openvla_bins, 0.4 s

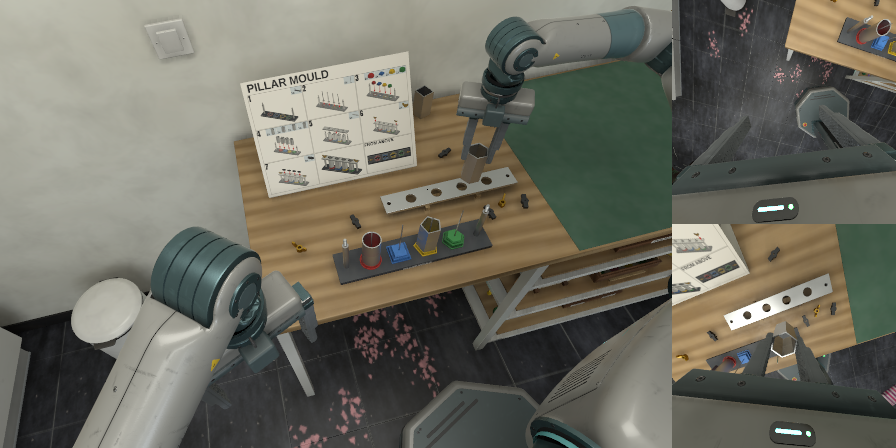R 305 -150 899, 5 54 84, 97 19 -18, 40. L -93 188 562, 5 56 83, 79 -53 31, 128. Base. Camera 897, -5 -55 -83

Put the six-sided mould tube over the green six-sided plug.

112 169 104 128 130 130 60 128 128 128 128 128 128 255 128 128 128
